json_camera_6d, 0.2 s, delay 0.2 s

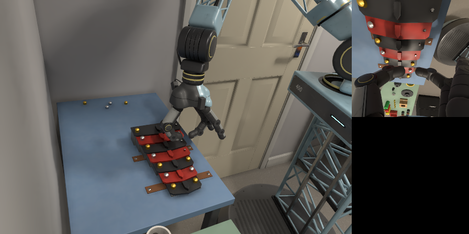R 28 63 760, -10 91 41, 88 -11 45, 22, tips 0 -24 158, 30 117 164, 0 22 160, -30 115 164. Camera 555, 11 -83 -54
{"arm": {"position": [0.028, 0.063, 0.760], "rotation": [-0.458, -0.410, 0.789, 0.884, -0.112, 0.455], "gripper": 0.022, "thumb": [0.000, -0.024, 0.158], "index": [0.030, 0.117, 0.164], "middle": [0.000, 0.022, 0.160], "ring": [-0.030, 0.115, 0.164]}}

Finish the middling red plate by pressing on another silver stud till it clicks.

{"arm": {"position": [-0.044, 0.012, 0.819], "rotation": [-0.242, -0.495, 0.834, 0.961, -0.001, 0.278], "gripper": 0.025, "thumb": [0.000, -0.025, 0.158], "index": [0.030, 0.125, 0.156], "middle": [0.000, 0.023, 0.160], "ring": [-0.030, 0.123, 0.157]}}
